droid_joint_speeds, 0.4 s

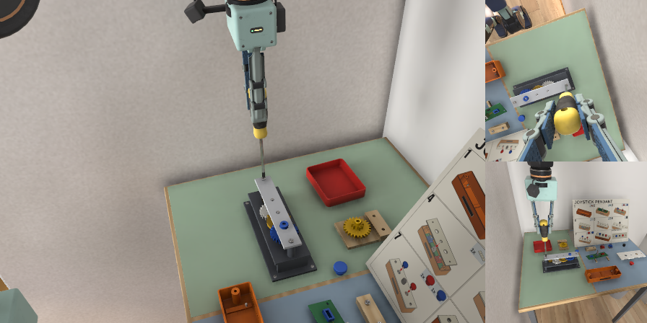R joints -34 36 3 65 -2 79 40, 506 348 254, 0 0 -100, 6 100 1, 31. Torso joints 319. Base. Camera 362 -263 652, 14 76 -64, 97 -24 -7

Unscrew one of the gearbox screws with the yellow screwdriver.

[-0.23, 0.06, -0.40, -0.09, 0.25, 0.05, 1.94, 0.81, 0.000, 0.000, 0.000, 0.000]
